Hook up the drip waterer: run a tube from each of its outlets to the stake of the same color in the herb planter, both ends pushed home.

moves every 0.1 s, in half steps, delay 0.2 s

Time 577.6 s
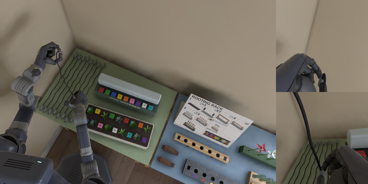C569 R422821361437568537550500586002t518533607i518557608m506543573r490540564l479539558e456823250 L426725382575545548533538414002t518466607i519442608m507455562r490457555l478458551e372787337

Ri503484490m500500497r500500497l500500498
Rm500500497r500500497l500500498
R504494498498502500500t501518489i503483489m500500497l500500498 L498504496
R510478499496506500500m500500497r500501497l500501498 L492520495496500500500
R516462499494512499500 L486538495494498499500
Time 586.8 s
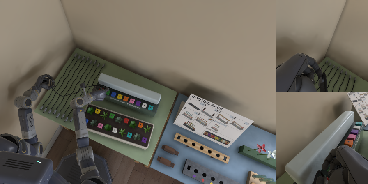C569 R465831381505566575600499495008t518531607i518563608m506543572r490540562l478539557e450812268 L393810380571562535544500410002t519466607i520442608m507455562r490457555l478458551e372828277

Ri501494500
Ri500495500
Rt499502500i500494500
Rt500502500i501495499
Rt500503500i501495499
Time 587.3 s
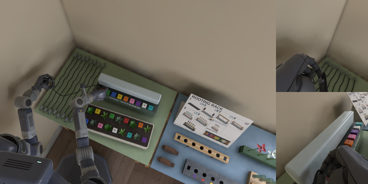C569 R465831381505566575600499495000t518535607i519555608m506543575r490540566l479539559e450812268 L393810380571562535544500410002t519466607i520442608m507455562r490457555l478458551e372828277

Rt500504500i501495498
Rt499505500
Rt500506497i501494496m500500499
Rt502517489i504483487m500500497r500500498l500500498
Rt504526479i506475477r500500497
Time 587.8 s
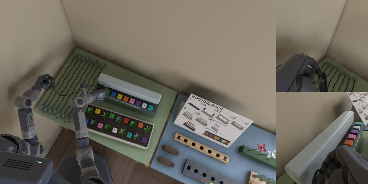C569 R465831381505566575600499495000t518537608i519552609m506543575r490540566l479539559e450812268 L393810380571562535544500410002t519466607i520442608m507455562r490457555l478458551e372828277

Rt504528476i507474474m500500497l501500497
Rt504528477i507474475m500500497r500500497
Rm500500497r500500497l501501497
Rm500500497
Rm500500497r500500497l500500498
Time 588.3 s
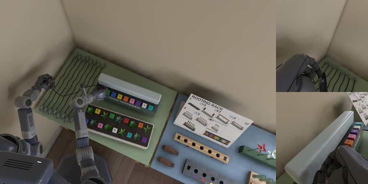C569 R465831381505566575600499495000t518539606i519551608m507543570r490540562l479539556e450812268 L393810380571562535544500410002t519466607i520442608m507455562r490457555l478458551e372828277

R502500498m500500497l500500498
R502504498m500500497r500501497l500500498
R500508496m500500497l500501498
R501514494500490500500
R503522494498482500500m500501498r500501499l500501499
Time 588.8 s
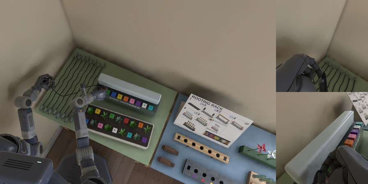C569 R465831382505565576600499495000t518540606i519551608m507543566r490541558l479540553e450812268 L393810380571562535544500410002t519466607i520442608m507455562r490457555l478458551e372828277

R504528494498496500500l500501499
R503536492498516500500m500501499r500501499
R501540494496526500500m500501499r500501499l500501499
R504540494494524499500t504527479i507474477
R507534493496506502500r499501499
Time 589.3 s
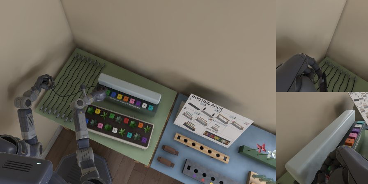C569 R464832381505564577600499494000t518540605i519551607m507544563r490542556l478541551e450813267 L393810380571562535544501410002t519466607i520442608m507455562r490457555l478458551e372828277

R509532493496486502500
R507530493494476499500
R505526492494478499500
R504524494496496500500
R504522494496514500500
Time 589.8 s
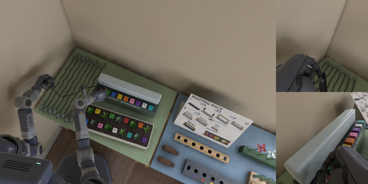C569 R465833381501564576600499499000t519540605i519551607m507545562r489543556l478542551e451813267 L393810380571562535544500410002t519466607i520442608m507455562r490457555l478458551e372828277

R504522494496514500500
hold
R504522494
hold
R504520494t504526480i506475478 Lt501489495
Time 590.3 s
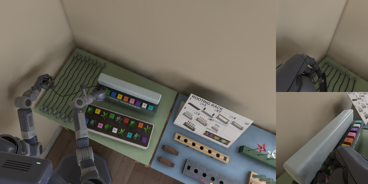C569 R465833381505565576600499495000t518540605i519551607m507545562r489543556l478542551e450812268 L393810380571562535544500410002t519466607i520442608m507455562r490457555l478458551e372828277

R504514494t502519487i504482486m500499503r500499502l500499501 Lt502489494i501510494
R504508494t500503497i500499497m500498507r501498506l501498505
R504502494t499491502i498513500m499500508r500498509l501497506
R503498492t499488502i498516501m499500509r500499507l501498507
R502494482t499487502i498515501
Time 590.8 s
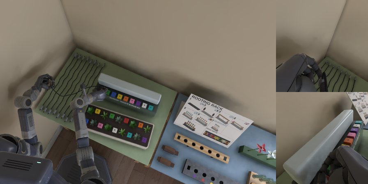C569 R465833381505566575600499494000t518539605i519552606m507543567r490541559l478540554e450812268 L393810380571562535544500410002t519466607i519442608m507455562r490457555l478458551e372828277

R498490472t499492501i499506501r500500502
R497482462t500499500i500500501
R498474452r500500501 L502500496
R497462444i500498500 L514504495498502500500
R497448438 L531506493494504501500
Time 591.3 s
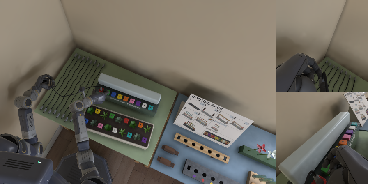C569 R465830375505566575600499494014t517527607i517567608m506544574r490540565l479539559e450815264 L393810380571562535544500410002t520466607i519442608m507455562r490457555l478458551e372828277

R498436432t500501500 L545510490492504501500
R502432428500498500500 L555514489490504503500
R526428436502494500500 L569520486486506503500
R553428446502490500500e512512479 L580522483484508505500e492498521
R570430456500486500500 L590524478485508507500t500488494e494498524
